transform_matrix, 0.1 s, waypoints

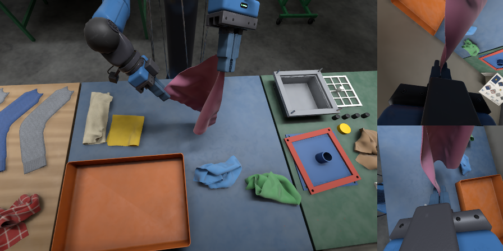R 437 -42 237, 20 60 -77, 95 6 29, 6. L 473 108 417, 70 -1 -71, -36 86 -36, 6. Base. Camera 738 10 704, -39 5 -92, 0 100 6
right matrix: -0.221 0.954 0.201 0.437 0.797 0.058 0.602 -0.042 0.563 0.293 -0.773 0.237; gripper: 0.006
left matrix: -0.620 -0.355 0.700 0.473 -0.507 0.862 -0.011 0.108 -0.599 -0.362 -0.714 0.417; gripper: 0.006
base: 0.000 0.000 0.000

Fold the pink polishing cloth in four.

right matrix: -0.221 0.943 0.248 0.437 0.836 0.053 0.546 -0.048 0.502 0.328 -0.800 0.248
left matrix: -0.607 -0.440 0.662 0.472 -0.576 0.817 0.016 0.114 -0.548 -0.371 -0.750 0.415; gripper: 0.005
